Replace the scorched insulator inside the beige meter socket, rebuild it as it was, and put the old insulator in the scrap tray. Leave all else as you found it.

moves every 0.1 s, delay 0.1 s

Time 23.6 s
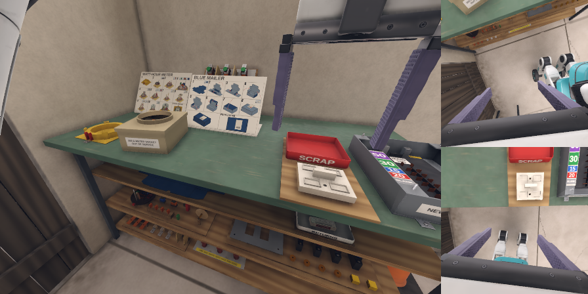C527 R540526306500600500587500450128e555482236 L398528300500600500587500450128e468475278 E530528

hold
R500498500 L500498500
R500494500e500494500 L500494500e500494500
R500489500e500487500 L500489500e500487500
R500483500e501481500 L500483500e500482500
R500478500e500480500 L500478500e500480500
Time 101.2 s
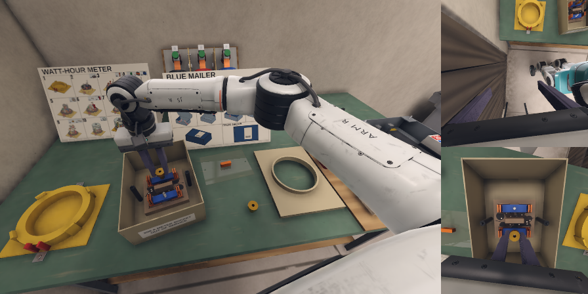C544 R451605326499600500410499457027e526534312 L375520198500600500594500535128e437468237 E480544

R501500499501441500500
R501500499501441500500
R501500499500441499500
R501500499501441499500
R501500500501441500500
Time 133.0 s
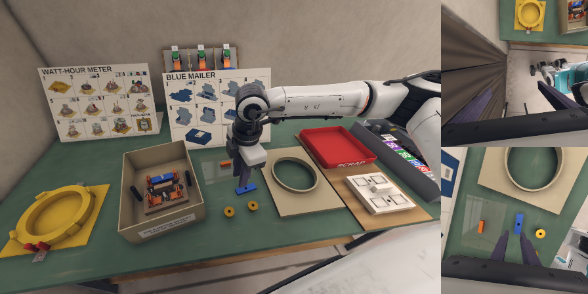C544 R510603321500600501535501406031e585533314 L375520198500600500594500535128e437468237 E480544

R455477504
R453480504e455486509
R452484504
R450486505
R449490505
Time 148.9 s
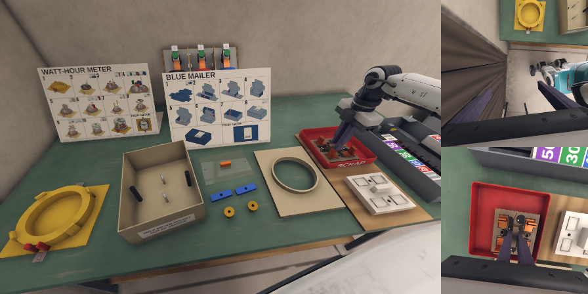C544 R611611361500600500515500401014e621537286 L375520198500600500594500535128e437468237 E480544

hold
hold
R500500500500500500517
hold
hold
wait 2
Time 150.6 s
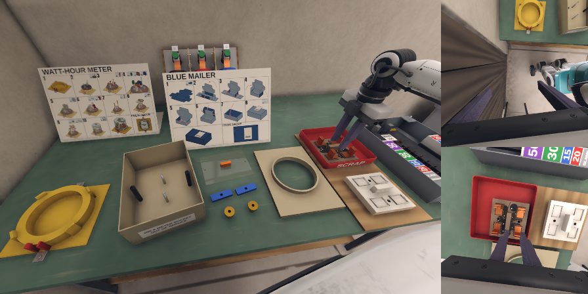C544 R603599352501600501515501401031e626535279 L375520198500600500594500535128e437468237 E480544

hold
hold
hold
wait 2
R501501500
R501502501
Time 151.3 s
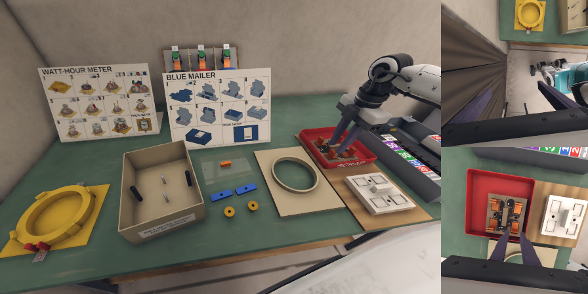C544 R602600350500600500515500401031e626535279 L375520198500600500594500535128e437468237 E480544

hold
R500500500
hold
R500501500
R500506500
R500512500
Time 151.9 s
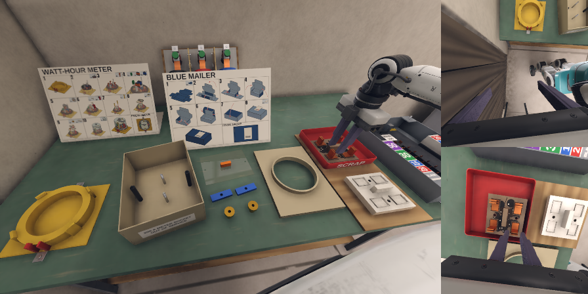C544 R602602350500600500515500401031e626535279 L375520198500600500594500535128e437468237 E480544

R500513500
R500511500
R500507500
R500504500
hold
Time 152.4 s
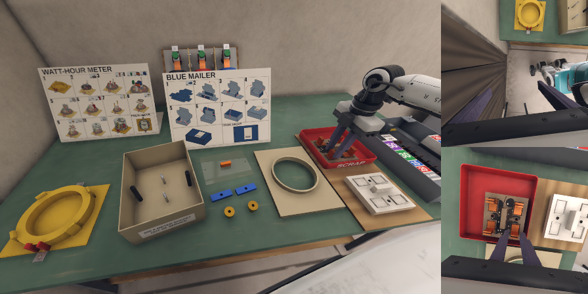C544 R602607350500600500515500401031e626536279 L375520198500600500594500535128e437468237 E480544

hold
hold
R500500500500500500469
hold
hold
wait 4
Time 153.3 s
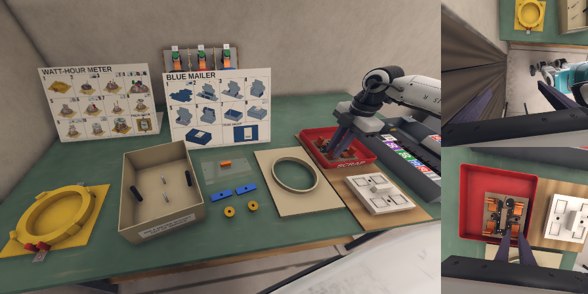C544 R602607350500600500515500401019e626536279 L375520198500600500594500535128e437468237 E480544

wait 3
R500496500
R500489499
R502483491
R506479478
R510481465
R512485457
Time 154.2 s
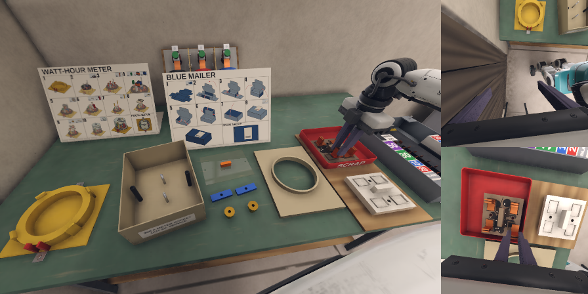C544 R604600344500600501515501401019e630535270 L375520198500600500594500535128e437468237 E480544

R512490454e514505457 Le501500500
R512494453
R512499453
R513502452
R512507456e502504453
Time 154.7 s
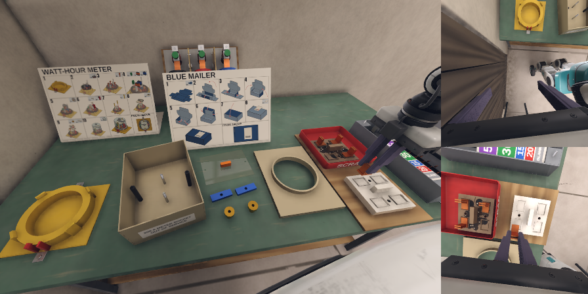C544 R611596318500600501515501401019e635537244 L375520198500600500594500535128e437468237 E480544

R510513463e499504460
R506515475e498504473
R503514488499501500500
R501510497
R501505500
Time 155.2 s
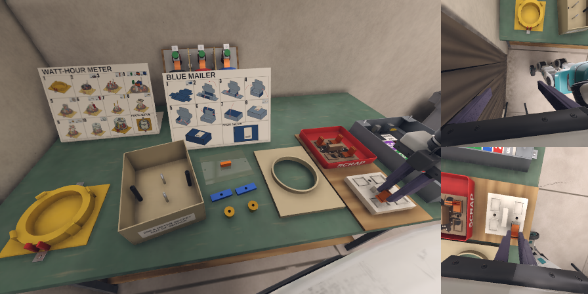C544 R615603304500600500514500401019e635539232 L375520198500600500594500535128e437468237 E480544

hold
hold
hold
R500502500
R500505500500499500500
R500507500
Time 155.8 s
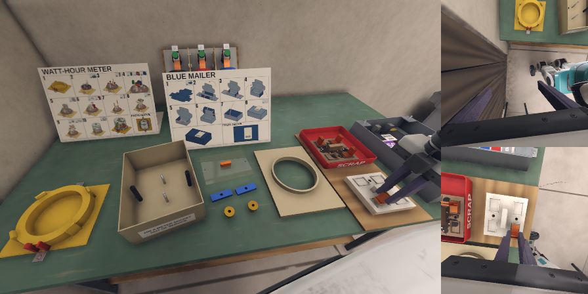C544 R615604304500600500514500401019e635538232 L375520198500600500594500535128e437468237 E480544

R500507500
R500504500
hold
hold
R500501500500500500512
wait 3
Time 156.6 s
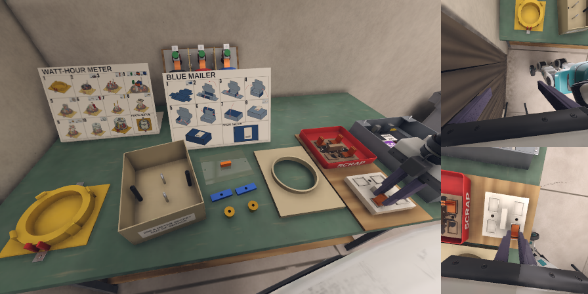C544 R615606304500600500515500401019e635538232 L375520198500600500594500535128e437468237 E480544

R500501500
hold
R500494500
R500485500
R500478504
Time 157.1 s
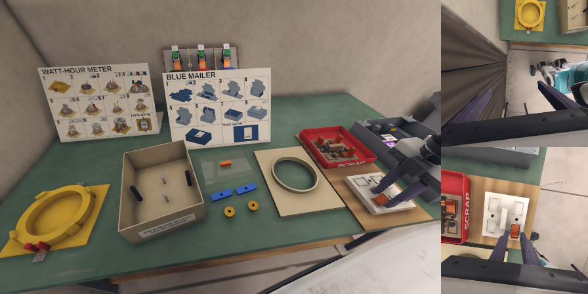C544 R615604304500600500515500401031e635538232 L375520198500600500594500535128e437468237 E480544

R502476511e501503514
R504479524
R506484538
R507490546
R508495549
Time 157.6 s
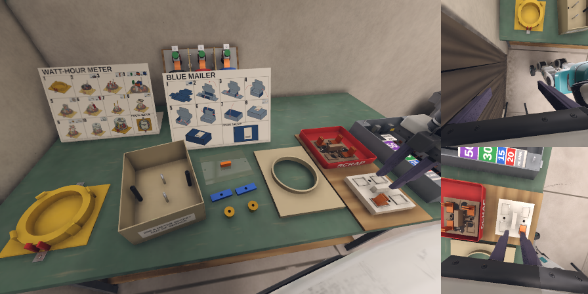C544 R617594317500600500515500401031e635537248 L375520198500600500594500534128e437468237 E480544

R508499550
R508502551
R508507550
R508511548
R507515538
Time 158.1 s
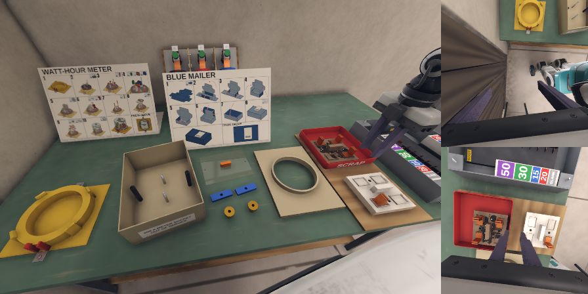C544 R621595344499600499515499401031e629535273 L375520198500600500594500534128e437468237 E480544

R505517524
R503513512
R502506505
hold
hold
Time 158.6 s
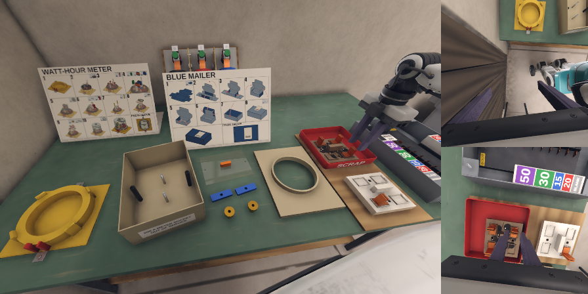C544 R623601354500600499515499401031e626535279 L375520198500600500594500535128e437468237 E480544

hold
R500507499
R499513499
R500514499
R500511500
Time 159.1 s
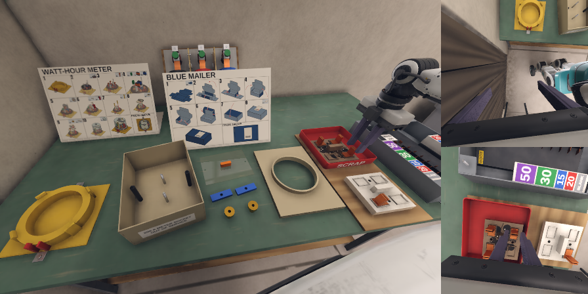C544 R622605353500600500515500401031e626536279 L375520198500600500594500535128e437468237 E480544

R500507500
R500504500
R500502500
hold
hold
